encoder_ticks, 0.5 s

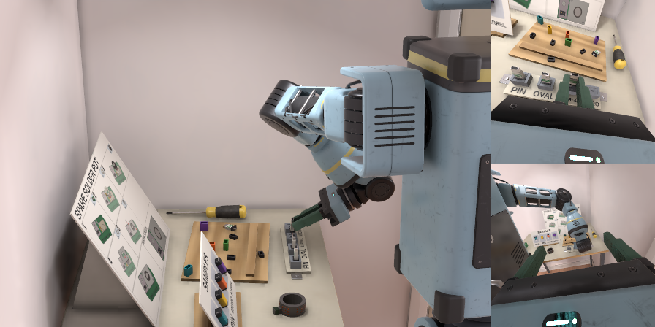R joints 7 14 13 143 -85 85 -38, 278 -126 351, 20 97 -10, 98 -19 6, 110. L joints 85 18 -129 93 61 -108 -10, 384 285 62, 13 86 -50, 99 -15 0, 14. Torso joints 520. Base. Camera -1276 701 955, 90 -16 -40, -17 -99 1
2133,2203,2194,3673,1086,3016,1619,110,3010,2250,582,3108,2738,815,1938,14,520,0,0,2048

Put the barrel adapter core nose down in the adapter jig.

2133,2203,2194,3673,1086,3016,1619,110,3003,2246,579,3095,2735,816,1936,7,520,0,0,2048
